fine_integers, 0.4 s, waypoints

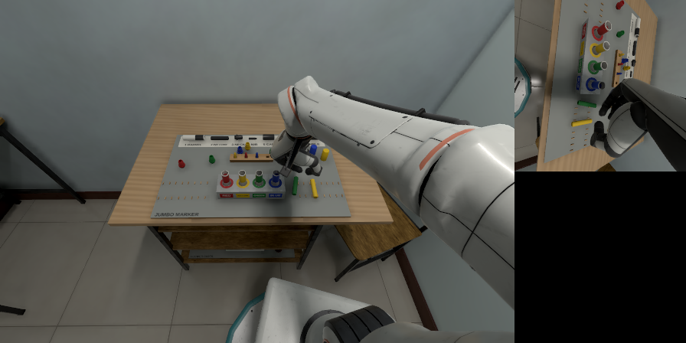R 457 142 919, 17 -58 -79, 44 77 -47, 5, tips 25 48 154, 25 86 156, 9 61 105, -14 57 94, -30 56 85. Camera 14 177 1435, 61 16 -77, 26 -97 0
45750,14214,91944,5443,26649,-8142,452,2457,4778,15429,2543,8575,15634,855,6144,10510,-1407,5712,9362,-3011,5566,8470

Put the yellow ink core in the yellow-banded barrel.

46440,11912,89170,1555,30634,-5049,419,2464,4856,15433,2565,8518,15607,839,6173,10555,-1414,5709,9363,-3056,5553,8400
